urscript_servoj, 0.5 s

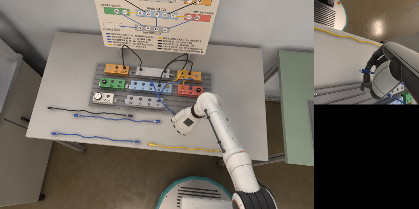R joints -15 17 104 -135 -73 51, 560 195 74, 44 3 -90, -76 55 -35, 0, tips 23 53 152, 27 80 156, 9 64 90, -14 60 80, -31 59 72. Torso joints 469. Base. Camera 236 308 1230, 32 3 -95, 10 -100 0
servoj([-0.2578, 0.2941, 1.8089, -2.3559, -1.2810, 0.8912])
rq_move(255)
set_thumb([0.023, 0.053, 0.152])
set_index([0.027, 0.080, 0.156])
set_middle([0.009, 0.064, 0.090])
set_ring([-0.014, 0.060, 0.080])
set_little([-0.031, 0.059, 0.072])
set_torso([0.469])
set_base([0.000, 0.000, 0.0000])

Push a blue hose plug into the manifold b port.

servoj([-0.3991, 0.0447, 2.1390, -2.2784, -0.5483, 0.7398])
set_thumb([0.028, 0.074, 0.142])
set_index([0.030, 0.060, 0.143])
set_ring([-0.014, 0.061, 0.080])
set_little([-0.030, 0.059, 0.073])
